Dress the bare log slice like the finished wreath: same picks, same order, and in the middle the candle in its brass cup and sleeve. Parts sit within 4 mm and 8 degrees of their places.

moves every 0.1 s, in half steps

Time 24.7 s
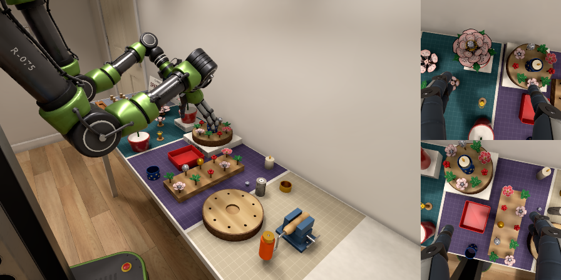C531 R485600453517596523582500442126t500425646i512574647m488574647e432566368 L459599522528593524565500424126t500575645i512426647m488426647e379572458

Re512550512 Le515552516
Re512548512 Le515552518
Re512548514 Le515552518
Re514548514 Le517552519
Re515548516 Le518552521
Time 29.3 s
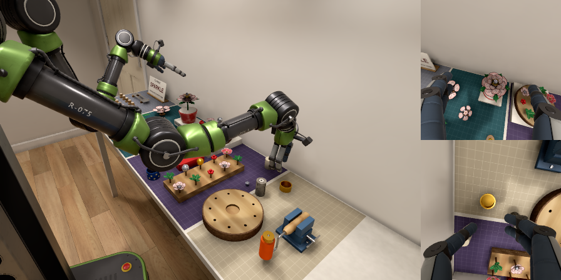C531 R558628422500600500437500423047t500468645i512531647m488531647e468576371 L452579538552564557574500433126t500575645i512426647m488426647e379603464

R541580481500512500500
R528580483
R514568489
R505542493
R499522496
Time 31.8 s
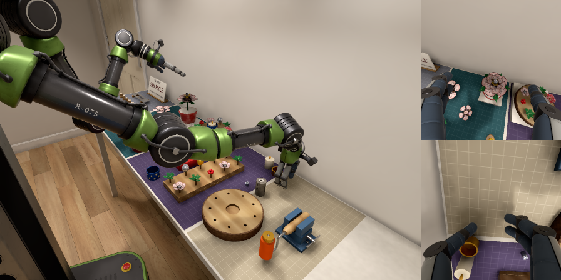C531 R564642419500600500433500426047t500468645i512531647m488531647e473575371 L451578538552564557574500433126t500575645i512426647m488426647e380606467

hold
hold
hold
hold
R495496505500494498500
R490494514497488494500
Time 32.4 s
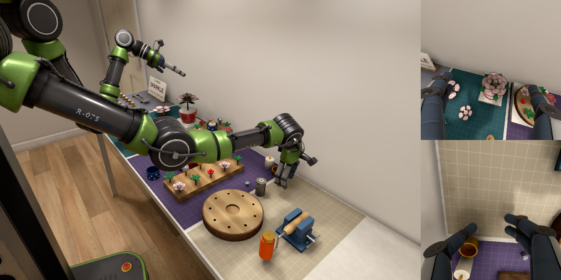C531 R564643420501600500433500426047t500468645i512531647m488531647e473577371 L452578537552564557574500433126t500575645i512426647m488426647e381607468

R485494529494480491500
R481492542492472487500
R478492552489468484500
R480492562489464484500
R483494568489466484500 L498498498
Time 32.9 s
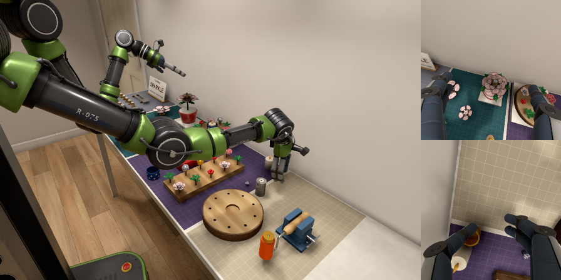C531 R561641428510599495448501415047t500468645i512531647m488531647e470578375 L452578537552564557574500433126t500575645i512426647m488426647e381607468

R488496573491468485500
R492498564492474487500
R494498552494480491500
R495498531
hold
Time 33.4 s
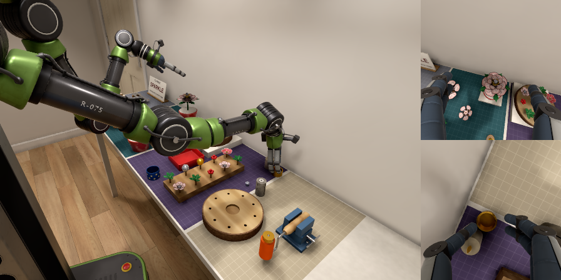C531 R559641440518598492463499407047t500468645i512531647m488531647e470573382 L451578538552564557574500433126t500575645i512426647m488426647e381607468

R499498504
hold
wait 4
R497498496
hold
hold
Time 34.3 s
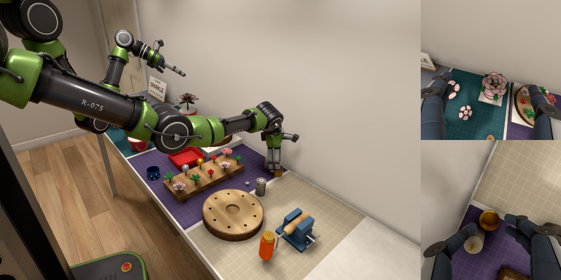C531 R559641441519598492464500407047t500468645i512531647m488531647e470572382 L451578538552564557574500433126t500575645i512426647m488426647e381607468

hold
R502510500
R508522501
R508532501
R504532499
R499522496
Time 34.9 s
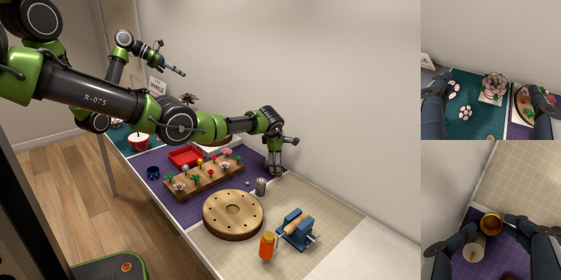C531 R561646441519598492464499407047t500468645i512531647m488531647e474567384 L452578538552564557574500433126t500575645i512426647m488426647e381607468

R497510496502500498500
hold
R495500497t500504500i500495500m500495500
Rt500505500
Rt500505500i500494500m500494500
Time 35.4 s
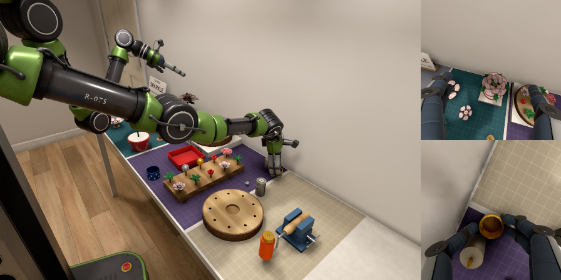C531 R561647441519598493464500407041t500470645i512528647m488528647e474567384 L451578538552564557574500433126t500575645i512426647m488426647e381607468

Rt500505500i500494500m500494500
Rt500499500i500494500m500498500
Rt500505499i500496499m500496499
Rt500514496i500491497m500491497
Rt500522492i500486495m500485495
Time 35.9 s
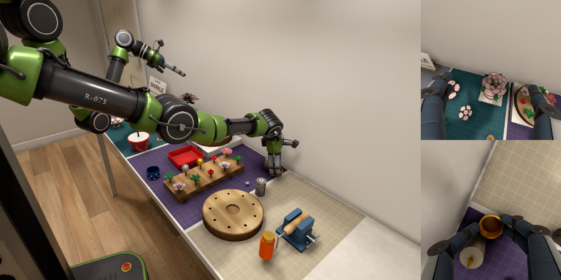C531 R561647441519598493464500407035t500473645i512525647m488525647e474567384 L451578538552564557574500433126t500575645i512426647m488426647e381607468

Rt500522492i500484495m500484495
Ri500483494m500483494
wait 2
Rm500483495
hold
R497496494
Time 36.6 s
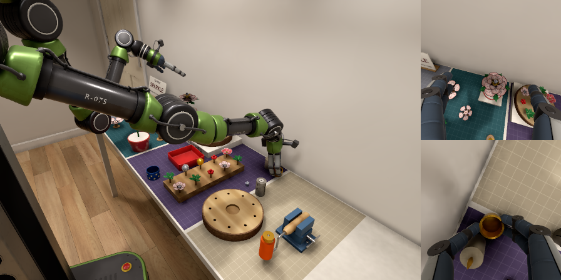C531 R561647441519598493464500407033t500474644i512525647m488525646e474567384 L451578538552564557574500433126t500575645i512426647m488426647e381607468

hold
hold
hold
hold
R493478495
R490460491
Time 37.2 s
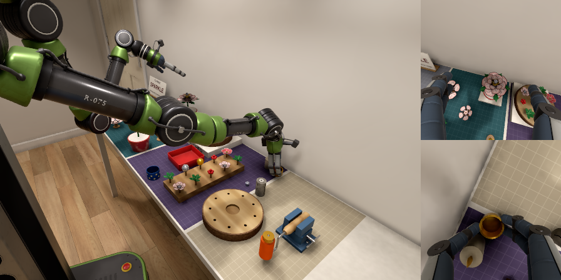C531 R561646441520598493464500407033t500474644i512525647m488525646e473568384 L452578538552564557574500433126t500575645i512426647m488426647e381607468

R477436484
R465420473
R463410470
R467410471
R463426461500496500500
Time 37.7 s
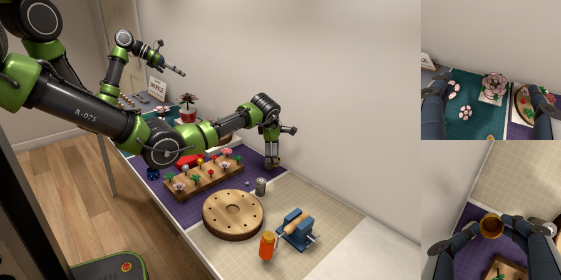C531 R556632437520598493464501407033t500474644i512525647m488525646e465581378 L451578538552564557574500433126t500575645i512426647m488426647e381607468

R452448443498492500500
R432470420498486502500
R417484400500482502500
R406494388500480500500
R402498382500480500500
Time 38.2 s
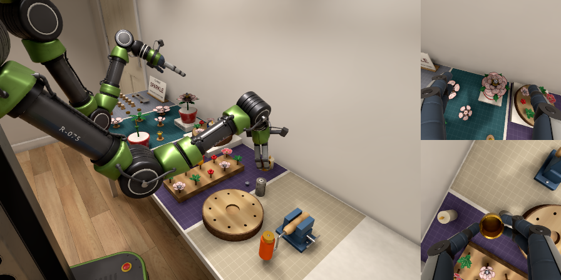C531 R541626420521598495473501404033t500474644i512525647m488525646e454594368 L452578538552564557574500433126t500575645i512426647m488426647e381607468

R400500383498480500500
R400500383498478502500
R402500384498478502500
R404500388500478502500
R417508400500480502500
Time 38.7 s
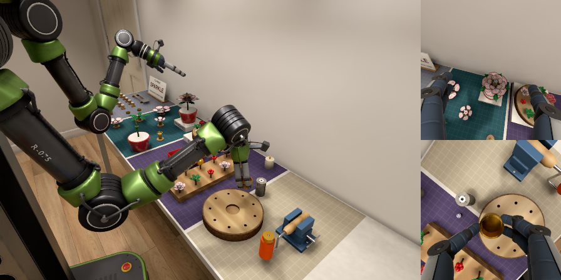C531 R522626398521598498488500401033t500474644i512525647m488525646e436605354 L451578537552564557574500433126t500575645i512426647m488426647e381607468

R429520416500484500500
R449538439500488500500
R465554459
R480558477
R490556487498500502500
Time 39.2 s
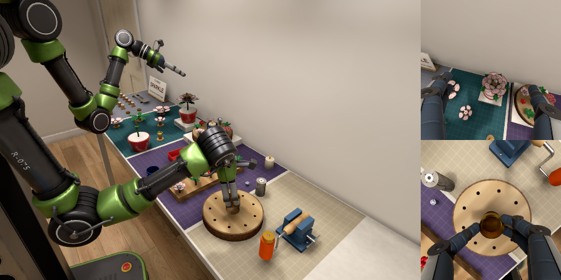C531 R514633388521598499494501400033t500474644i512525647m488525646e424609347 L451578537552564557574500433126t500575645i512426647m488426647e381607468

R495538493
hold
hold
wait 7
R498500500
R500500502
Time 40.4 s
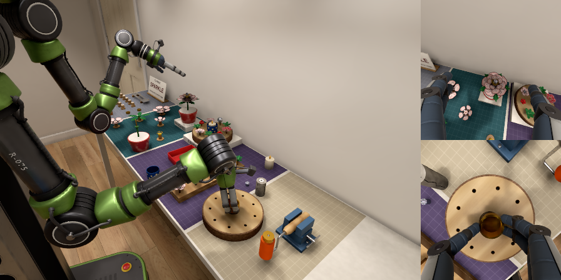C531 R513638387520598499494500400033t500474644i512525647m488525646e422609346 L452578537552564557574500433126t500575645i512426647m488426647e381607468

hold
hold
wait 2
R500500500
R503502504496500503500
R503504506
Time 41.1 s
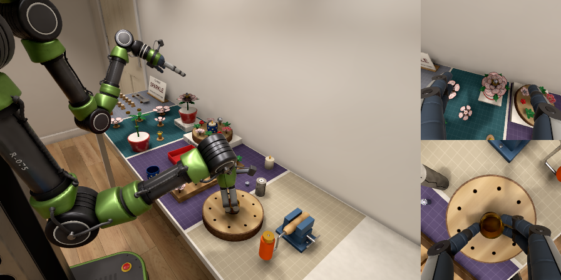C531 R514638388520598498494499400033t500474644i512525647m488525646e423609347 L451578537552564557574500433126t500575645i512426647m488426647e381607468

R503508504496500503500
R500512502
R498514500
R498514498
hold
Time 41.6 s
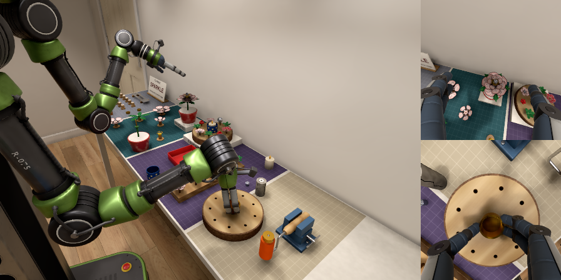C531 R514640388519598497494498400033t500475644i512525646m488525647e423609347 L451578537552564557574500433126t500575645i512426647m488426647e381607468

R498508498
Rt500519494i500482494m500482494
R500500498500500500500
hold
hold
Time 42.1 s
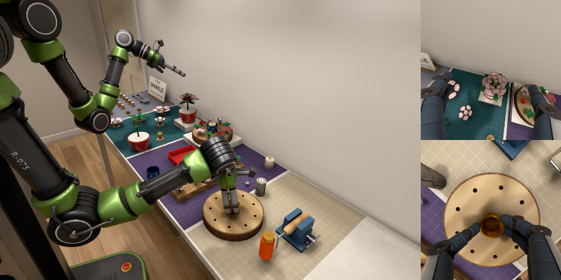C531 R514641388519598497494498400033t500475644i512525646m488525647e423609347 L451578537552564557574500433126t500575645i512426647m488426647e381607468

hold
hold
hold
hold
R498498498498500502500
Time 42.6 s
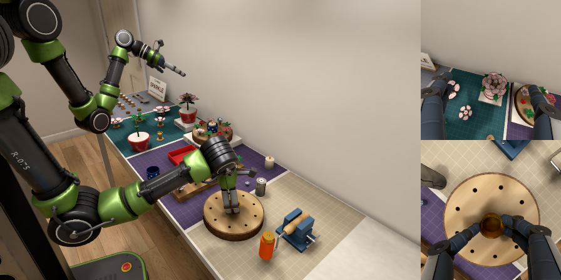C531 R514641388519598497494498400033t500474644i512525646m488525647e423609347 L451578537552564557574500433126t500575645i512426647m488426647e381607468

R498496498499500506500
R500496500497500509500
R500496500498500511500
R500498500499500508500
R500502498
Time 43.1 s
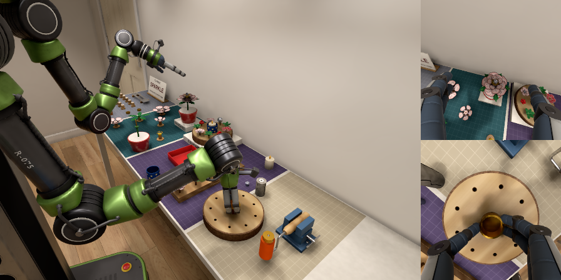C531 R514641388515599495494496400033t500474644i512525646m488525647e426608348 L452578537552564557574500433126t500575645i512426647m488426647e381607468

R498506498
R498508498
hold
hold
hold
hold
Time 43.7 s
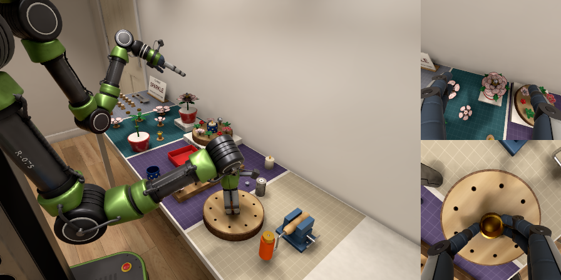C531 R514642388513599496494496400033t500474644i512525646m488525646e426608348 L451578537552564557574500433126t500575645i512426647m488426647e381607468

Rt500518495i500483495
Rt500509498i500492498m500492498
Rt500500499i500501500m500501500
Rt500499500i500502500m500502500
Rt500498500i500503500m500503500
Rt500498500
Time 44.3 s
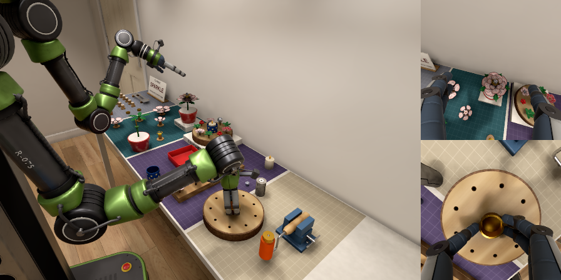C531 R514642389513599496494496400038t500472645i512527646m488527646e426608348 L451578537552564557574500433126t500575645i512426647m488426647e381607468

Rm500502500
R500500498m500502500
hold
R500488498t500498500
R500468498m500502500
R500444510t500499500i500501500
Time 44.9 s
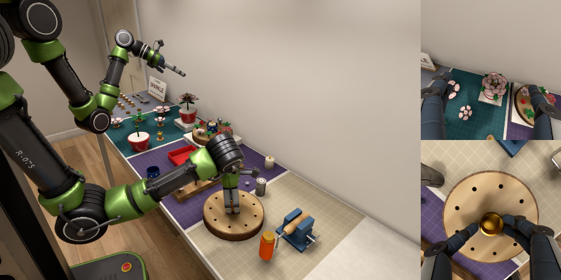C531 R514639388513599496494496400042t500470644i512528646m488529646e427608348 L452578537552564557574500433126t500575645i512426647m488426647e381607468

R499424531t500499501i500502500
R498428561500508502500m500501500
R499448593503518506500
R497472618503526508500
R498488634505528507500
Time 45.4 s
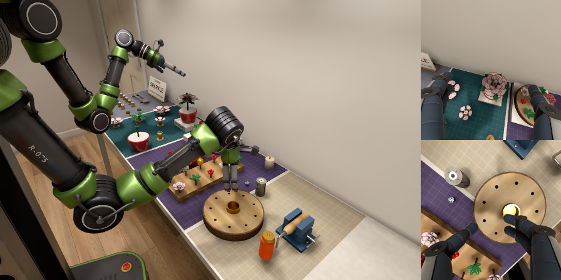C531 R514629404510599495485497401044t500469645i512530646m488530646e433606353 L452578537552564557574500433126t500575645i512426647m488426647e381607468

R497494642505528507500
R496496647505528505500
R496498649505528505500
R496498649507528505500
R496498649507526505500
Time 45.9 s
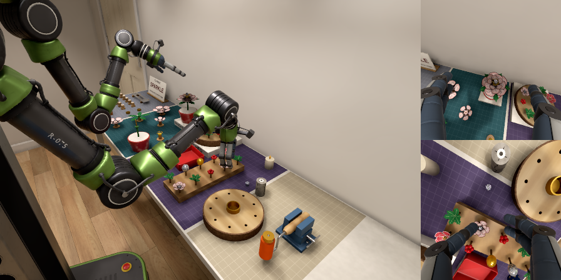C531 R514629433504600497466498406044t500469645i512530646m488530646e440601366 L451578538552564557574500433126t500575645i512426647m488426647e381607468

R496498647507526505500
R497500640505526505500
R497504630505526505500
R497514604505520505500
R497528567
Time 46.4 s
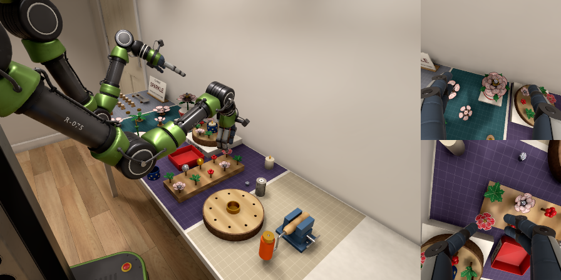C531 R513630459500600499451499413044t500469645i512530646m488530646e446592382 L451578538552564557574500433126t500575645i512426647m488426647e381607468

R498530535
R498520512502502500500
hold
hold
hold
hold
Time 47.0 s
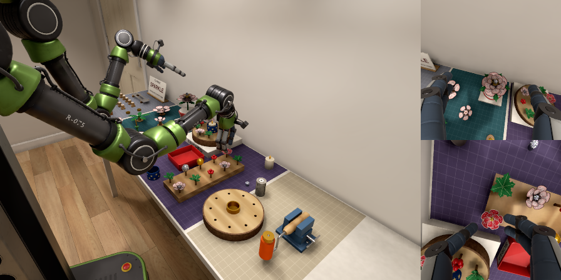C531 R513634462499600500450499413044t500469645i512530646m488530646e446590384 L451578538552564557574500433126t500575645i512426647m488426647e381607468

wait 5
R499498496
hold
hold
hold
R499508496500502500500
R501518494500504498500
R501526494
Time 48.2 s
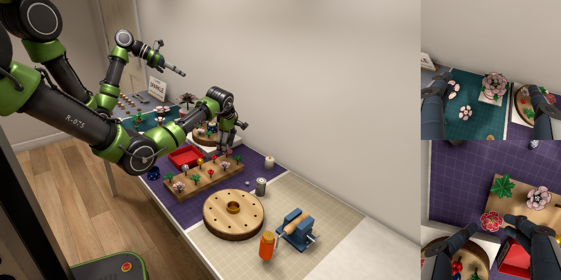C531 R513635462500600500449499414044t500469645i512530646m488530646e446591384 L451578538552564557574500433126t500575645i512426647m488426647e381607468

R499526496
R499518496502502500500
hold
hold
R500500498t500504500i500496500m500496500
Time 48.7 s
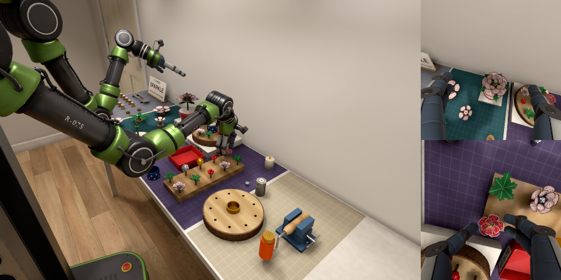C531 R513638461500600500448500415044t500469645i512530646m488530646e445591383 L451578538552564557574500433126t500575645i512426647m488426647e381607468

Rt500505500i500495500
Rt500505500i500495500m500495500
Rt500505500i500495500m500496500
Rt500501500i500499500m500499500
Rt500503499i500498499m500498499
hold
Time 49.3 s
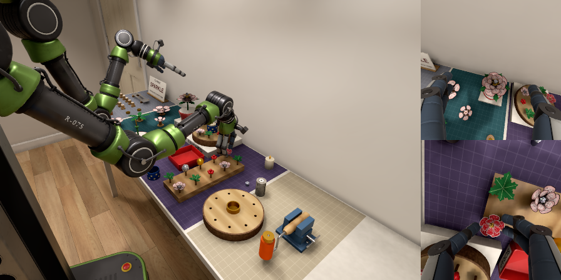C531 R513639462500600500448500415037t500473646i512526647m488527646e445591383 L451578538552564557574500433126t500575645i512426647m488426647e381607468

Rt500504499i500496499m500497500
Rm500497500
hold
hold
R498478498
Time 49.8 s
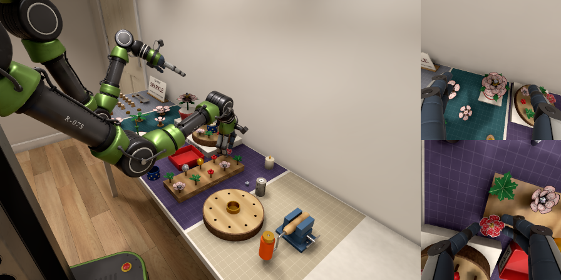C531 R513639462500600500448500415036t500473645i512526646m488527647e445591383 L451578538552564557574500433126t500575645i512426647m488426647e381607468

R498458498
R499434496
R500422490
R505428467
R510446440
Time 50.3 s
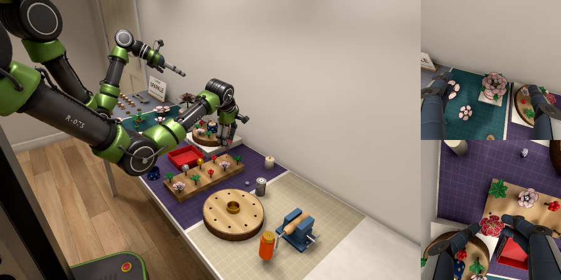C531 R514626459500600500448500415036t500473645i512526646m488527647e446591384 L451578538552564557574500433126t500575645i512426647m488426647e381607468

R517468404
R522482377
R525492360
R526496354
R526498352
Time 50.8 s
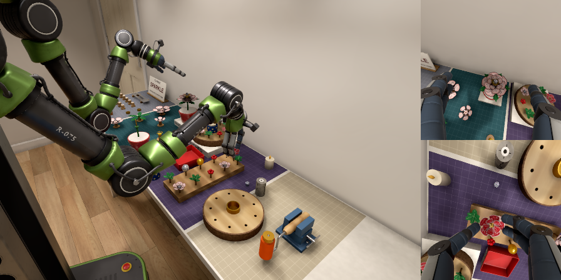C531 R519623435500600501448501415036t500473645i512526646m488527647e445597372 L451578537552564557574500433126t500575645i512426647m488426647e381607468

R526500350
R526500350
R526500350
R528498351
R528498353
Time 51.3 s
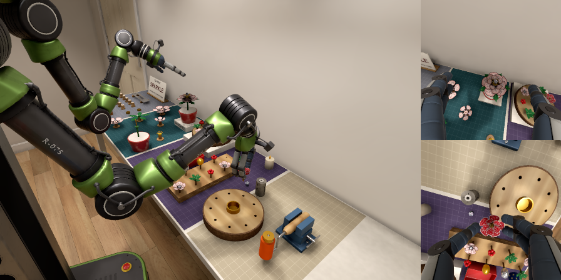C531 R524623409500600501448501415036t500473645i512526646m488527647e443602359 L451578538552564557574500433126t500575645i512426647m488426647e381607468

R525500358
R523504369
R517518394
R512534423
R507544454
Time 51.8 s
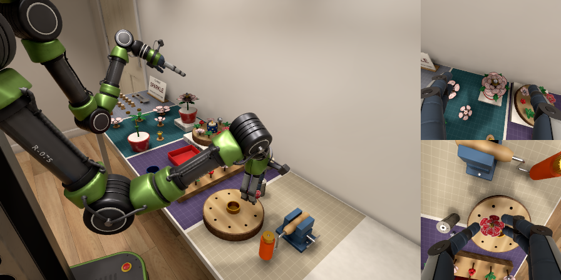C531 R529626385500600501448500415036t500473645i512526646m488527647e442603350 L452578537552564557574500433126t500575645i512426647m488426647e381607468

R504546477
R500536490
hold
hold
hold
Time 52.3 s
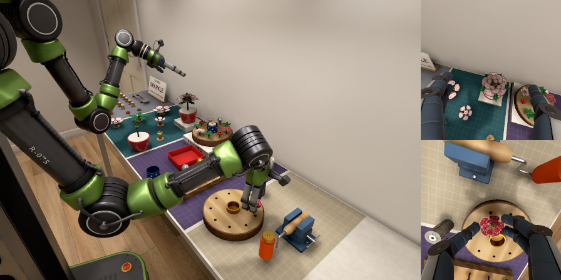C531 R529632382500600500448500415036t500473645i512526646m488527647e440604349 L452578537552564557574500433126t500575645i512426647m488426647e381607468

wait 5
R504498497500500502500
R508500497499500504500
R511500494
R509502494499500504500
R507506495
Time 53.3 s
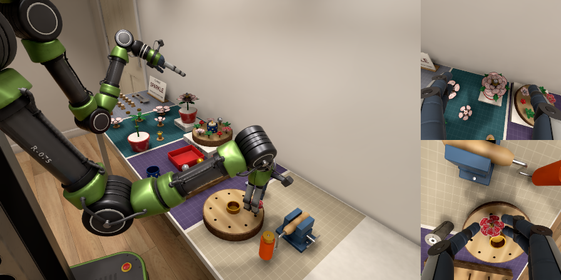C531 R531633382498600500448498415036t500473645i512526646m488527647e442603349 L452578537552564557574500433126t500575645i512426647m488426647e381607468

R504510497
R500516498
R498520498
R498524498
R500526498500500500500
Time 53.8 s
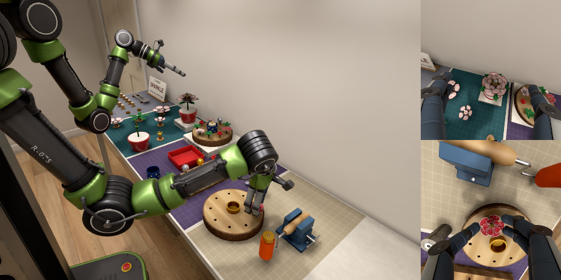C531 R531636381497600499448498415036t500473645i512526646m488527647e442603349 L451578537552564557574500433126t500575645i512426647m488426647e381607468

R500520500
hold
hold
R498500498
hold
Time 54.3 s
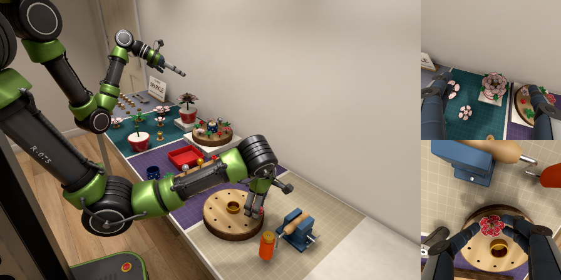C531 R531639381497600499448498415036t500473645i512526646m488527647e442603349 L452578537552564557574500433126t500575645i512426647m488426647e381607468

hold
Rt500502500i500499500m500498500
Rt500501500i500499500m500499500
Rt500498500i500502500m500502500
Rt500497500i500503500m500503500
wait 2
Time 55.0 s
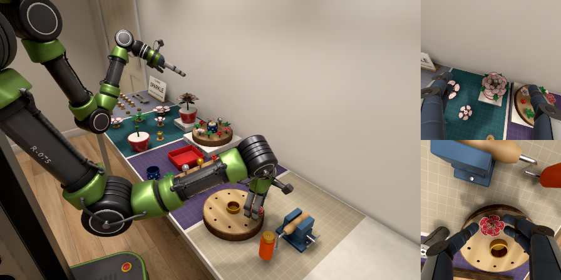C531 R531639381497600499448498415042t500470646i512529647m488529647e442603349 L452578537552564557574500433126t500575645i512426647m488426647e381607468

R498488498
R498468500
R485450507
R458440517
R426448532t500499500i500501500m500501500
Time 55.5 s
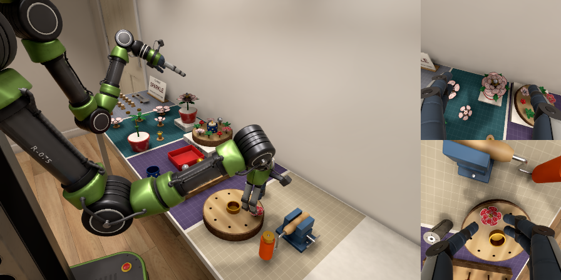C531 R528631383497600499448498415042t500470646i512529647m488530647e441603349 L452578537552564557574500433126t500575645i512426647m488426647e381607468

R396466546500498498500
R377484555t500499500
R368494558
R364498559
R364498559502500500500
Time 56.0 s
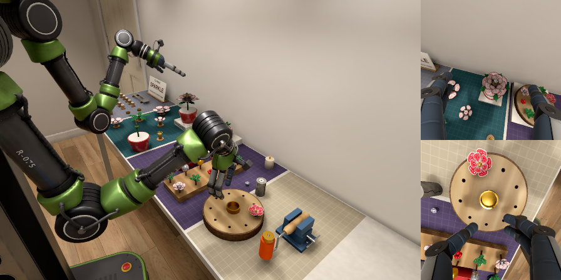C531 R504628394498600499449498414044t500469646i512530647m488530647e425608349 L451578537552564557574500433126t500575645i512426647m488426647e381607468

R362498559
R362498559502498498500
R366502559
R371506556
R394516546
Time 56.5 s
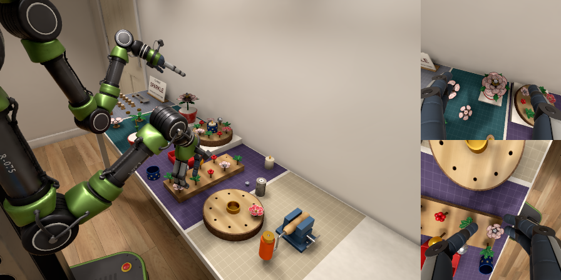C531 R480629405500600499449499414044t500469646i512530647m488530647e409610343 L451578538552564557574500433126t500575645i512426647m488426647e381607468

R428528530
R460530515
R483522505502500500500
hold
hold
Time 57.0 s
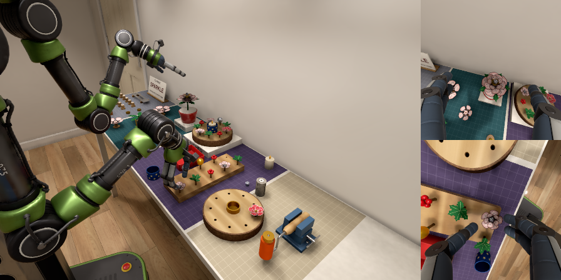C531 R471633409500600500449500414044t500469646i512530647m488530647e404610339 L452578538552564557574500433126t500575645i512426647m488426647e381607468

hold
hold
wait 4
R500510498
R499520496500502500500
R499528496
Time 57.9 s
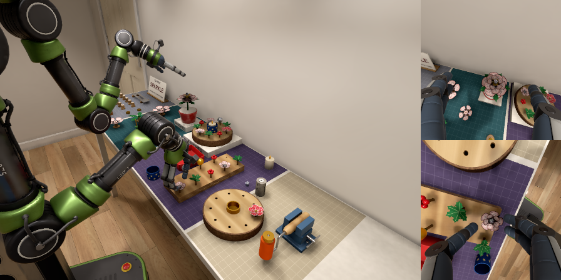C531 R471635409500600500449500414044t500469646i512530647m488530647e403610339 L451578538552564557574500433126t500575645i512426647m488426647e381607468

R499528496
hold
R498510498
hold
Rt500505500i500496500m500495500
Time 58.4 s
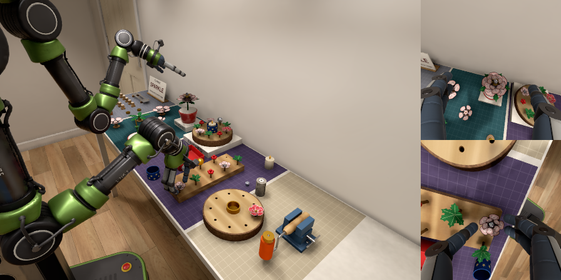C531 R471638409500600500449500414044t500469646i512530647m488530647e402610338 L451578538552564557574500433126t500575645i512426647m488426647e381607468

Ri500495500
Rt500505500i500495500m500494500
Rt500501500i500499500m500494500
Rt500503499i500498499m500498499
R500500498t500505499i500497499
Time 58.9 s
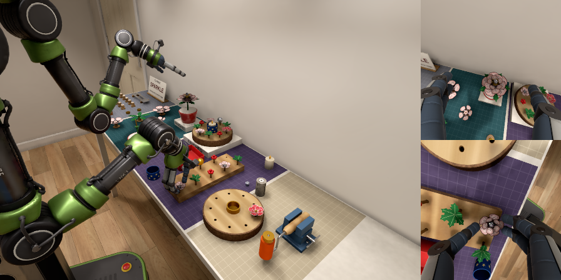C531 R471638409500600500449500414036t500472646i512526646m488526647e402610337 L451578538552564557574500433126t500575645i512426647m488426647e381607468

Rm500498499
hold
hold
R498480498
R498462498
R500440498
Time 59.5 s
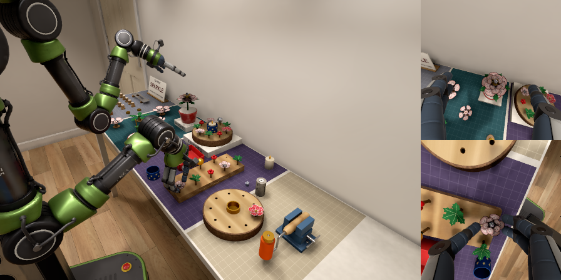C531 R471637409500600500449500414036t500473646i512527646m488526647e403610338 L451578537552564557574500433126t500575645i512426647m488426647e381607468

R504430497
R522430496
R546440496
R580462495
R606480493
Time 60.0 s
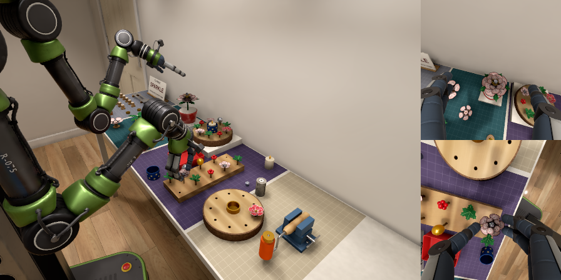C531 R477624408500600500449500414036t500473646i512527646m488526647e410610345 L451578538552564557574500433126t500575645i512426647m488426647e381607468

R626492489
R632496488
R630498489
R620504490
R594518493
